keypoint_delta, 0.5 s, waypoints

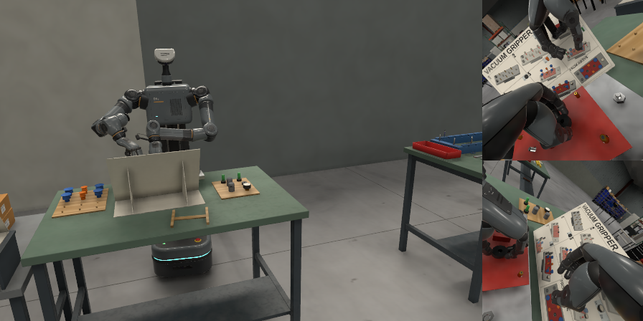R -551 511 1705, 1 100 -1, 92 -1 -39, 31, tips 17 23 123, 26 71 125, 6 71 124, -13 40 67. L -487 576 1832, 0 100 -1, -30 0 95, 22, tips 17 -28 123, 25 -65 124, 6 -66 124, -14 -43 56. Base. Camera 692, -1 29 96, 100 4 0

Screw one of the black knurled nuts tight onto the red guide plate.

R500500500504500498496500502t500501500i500500500m500500500r500500500 L500509501504500484495500514t500493498i500502499m500505498r500500500 B500500500
